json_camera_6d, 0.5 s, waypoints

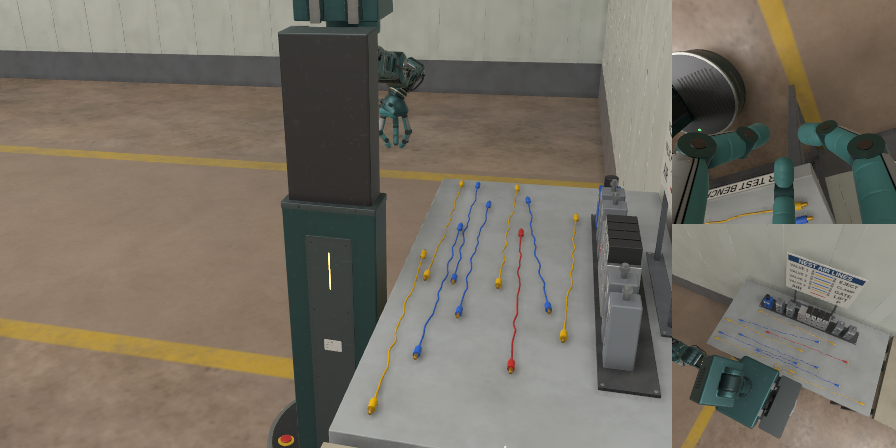R 196 -268 2473, 6 93 35, 93 -18 33, 30, tips 0 -23 152, 20 12 153, -20 11 153. Base. Camera 874, -4 -91 -40
{"arm": {"position": [0.196, -0.268, 2.473], "rotation": [-0.372, -0.304, 0.877, 0.926, -0.185, 0.329], "gripper": 0.030, "thumb": [0.000, -0.023, 0.152], "index": [0.020, 0.012, 0.153], "middle": [-0.020, 0.011, 0.153]}, "base": [0.000, 0.000, 0.000]}

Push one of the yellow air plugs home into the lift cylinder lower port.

{"arm": {"position": [0.395, -0.215, 2.383], "rotation": [0.098, -0.395, 0.914, 0.995, 0.017, -0.100], "gripper": 0.030, "thumb": [0.000, -0.023, 0.153], "index": [0.021, 0.012, 0.153], "middle": [-0.020, 0.012, 0.153]}, "base": [0.000, 0.000, 0.001]}
